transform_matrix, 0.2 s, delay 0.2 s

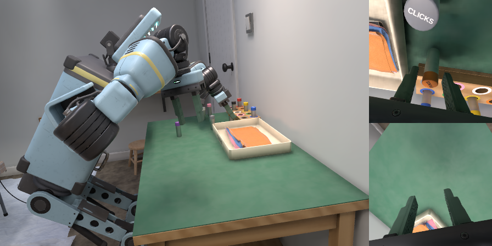R 398 -407 986, 14 -7 -99, -87 47 -16, 45. L 631 54 854, 47 -4 -88, 10 100 0, 40. Base. Camera 331 -1109 1178, 7 96 -27, 99 -10 -11
right matrix: -0.476 -0.868 0.141 0.398 -0.879 0.471 -0.072 -0.407 -0.004 -0.158 -0.987 0.986; gripper: 0.045
left matrix: -0.878 0.099 0.468 0.631 0.089 0.995 -0.043 0.054 -0.470 0.003 -0.882 0.854; gripper: 0.040
base: 0.000 0.000 0.000

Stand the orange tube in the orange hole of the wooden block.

left matrix: -0.877 0.099 0.469 0.630 0.088 0.995 -0.044 0.054 -0.471 0.003 -0.882 0.854; gripper: 0.038
